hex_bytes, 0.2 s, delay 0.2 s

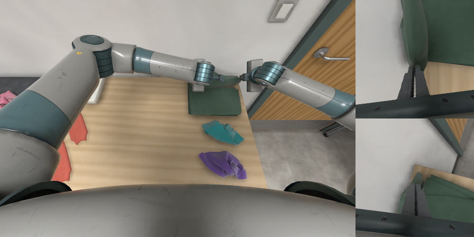R 335 546 558, 8 73 68, 10 68 -73, 3. L 87 546 559, 0 73 68, 0 68 -73, 5. Base. Head 0 60. Camera 1509, 0 87 50, 100 0 0

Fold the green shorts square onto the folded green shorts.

800800800800800800FE57FF8027FB800800800F68800800800800800
